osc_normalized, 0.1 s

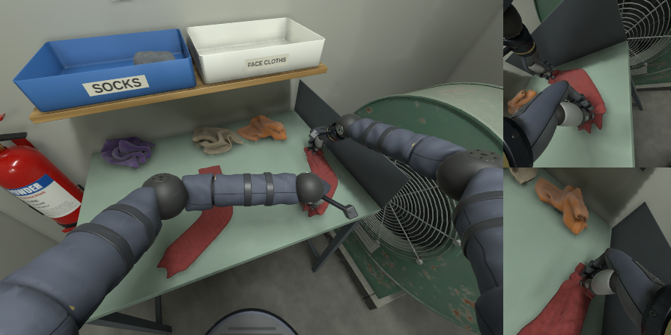R 727 -251 823, 0 0 -100, 96 27 0, 0, tips 16 41 125, 23 53 126, 2 48 125, -12 47 122, -28 49 109. L 474 -203 824, 0 0 -100, -79 61 0, 0, tips 15 -40 126, 22 -54 127, 4 -52 126, -12 -47 122, -27 -49 109. Base. Head 0 49. Camera 129 0 1399, 66 0 -75, 0 -100 0

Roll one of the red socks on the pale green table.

[0.000, 0.002, 0.064, 0.000, 0.000, 0.000, 1.00, 0.000, 0.000, 0.000, 0.000, 0.000, 0.000, 0.000, 0.000, 0.000, 0.000, 0.000, 0.000, 0.000, 0.000, 0.000, 0.000, 0.003, 0.068, 0.000, 0.000, 0.000, 1.00, 0.000, 0.000, 0.000, 0.000, 0.000, 0.000, 0.000, 0.000, 0.000, 0.000, 0.000, 0.000, 0.000, 0.000, 0.000, 0.000, 0.000, 0.000, 0.000, 0.000]
